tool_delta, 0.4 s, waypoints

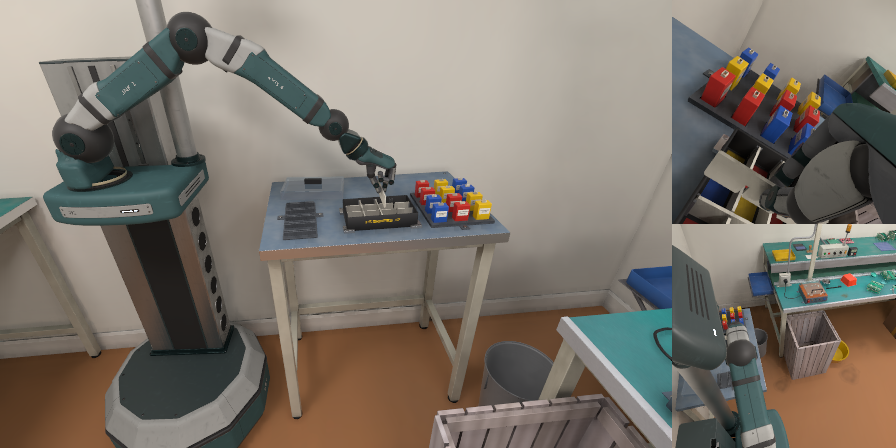R 118 404 909, 8 99 14, 100 -8 -3, 0, tips 16 39 124, 16 52 126, 6 45 64. Base. Camera 497, -2 49 87, 100 3 0

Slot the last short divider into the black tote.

R498541515500498498500t501507498i501493498m500500500 B500500500
